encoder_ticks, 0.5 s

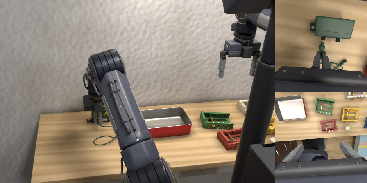R joints -11 9 12 82 -21 96 22, 404 -188 322, 0 0 -100, 0 -100 0, 110. L joints 0 45 -11 72 -13 58 -2, 589 296 46, 6 0 -100, 1 -100 0, 5. Torso joints 424. Base. Camera -542 376 798, 86 -19 -47, -20 -98 3
1925,2155,2188,2984,1815,3144,2302,110,2053,2561,1917,2863,1898,2706,2025,5,424,0,0,2048

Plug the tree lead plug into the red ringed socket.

1925,2156,2188,2983,1815,3144,2301,110,2056,2579,1920,2828,1901,2722,2023,0,424,0,0,2048
